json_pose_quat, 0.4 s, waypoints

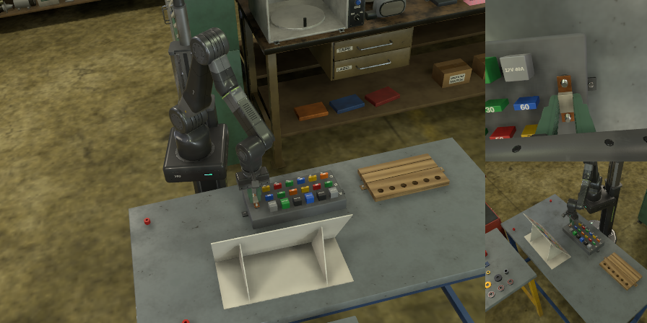R 426 258 72, 0 0 -100, 24 -97 0, 18. Base. Camera 1804 365 1406, -76 -7 -64, -2 100 -9
{"arm": {"position": [0.426, 0.258, 0.072], "rotation": [0.001, 0.993, 0.119, 0.001], "gripper": 0.018}, "base": [0.000, 0.000, 0.000]}

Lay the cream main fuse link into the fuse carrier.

{"arm": {"position": [0.426, 0.258, 0.070], "rotation": [0.001, 0.993, 0.120, 0.000], "gripper": 0.034}}
